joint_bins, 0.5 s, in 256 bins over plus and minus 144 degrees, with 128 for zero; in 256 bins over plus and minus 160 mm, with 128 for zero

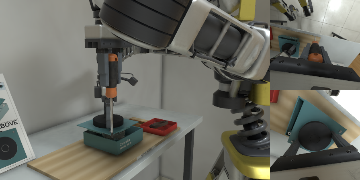R joints 95 23 -101 102 -87 80 -120, 412 -46 112, 1 0 -100, -31 95 0, 102. L joints 108 50 -80 118 112 -105 45, 348 178 283, -1 0 -100, 45 89 -1, 33. Torso joints 409. Base. Camera 220 721 368, 13 -97 -19, -99 -13 0

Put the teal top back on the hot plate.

128 132 127 132 127 127 128 202 128 128 128 128 128 128 128 53 128 128 128 128
